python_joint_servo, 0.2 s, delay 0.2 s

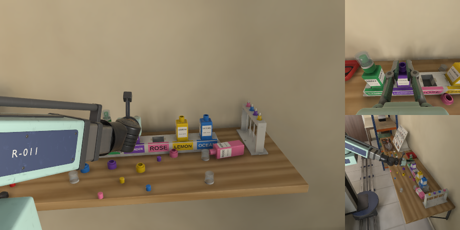R joints 28 66 31 31 103 -28 -113, 690 -228 127, 97 0 -25, 0 -100 0, 18. Torso joints 702. Camera -198 -315 530, 91 -5 -40, -7 -100 -3
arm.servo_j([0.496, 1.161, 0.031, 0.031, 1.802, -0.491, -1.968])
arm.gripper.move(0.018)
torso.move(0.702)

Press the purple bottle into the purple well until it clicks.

arm.servo_j([0.498, 1.146, 0.034, 0.034, 1.799, -0.498, -1.973])
arm.gripper.move(0.000)
torso.move(0.701)
